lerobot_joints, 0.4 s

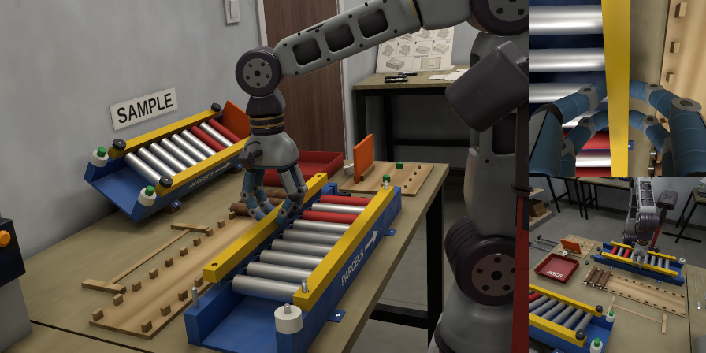R joints -19 -7 115 1 73 18, 630 122 87, -1 1 -100, 100 2 -1, 15, tips 18 -15 146, 18 16 146, -18 16 146, -18 -15 146. Torso joints 59. Camera 205 887 434, 48 -83 -30, -88 -47 -10
{"j1.pos": -19.4, "j2.pos": -7.1, "j3.pos": 114.8, "j4.pos": 0.8, "j5.pos": 72.5, "j6.pos": 18.2, "grip.pos": 12, "thumb_x.pos": 18.3, "thumb_y.pos": -15.1, "thumb_z.pos": 146.0, "index_x.pos": 18.4, "index_y.pos": 16.3, "index_z.pos": 145.8, "middle_x.pos": -18.4, "middle_y.pos": 16.2, "middle_z.pos": 146.1, "ring_x.pos": -18.4, "ring_y.pos": -15.4, "ring_z.pos": 145.6, "t1.pos": 59.3}

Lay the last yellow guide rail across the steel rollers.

{"j1.pos": -19.4, "j2.pos": -6.9, "j3.pos": 115.5, "j4.pos": 0.8, "j5.pos": 71.6, "j6.pos": 18.2, "grip.pos": 1, "thumb_x.pos": 18.3, "thumb_y.pos": 8.9, "thumb_z.pos": 133.9, "index_x.pos": 18.4, "index_y.pos": -18.6, "index_z.pos": 126.8, "middle_x.pos": -18.4, "middle_y.pos": -17.3, "middle_z.pos": 127.6, "ring_x.pos": -18.4, "ring_y.pos": 17.1, "ring_z.pos": 128.1, "t1.pos": 59.3}
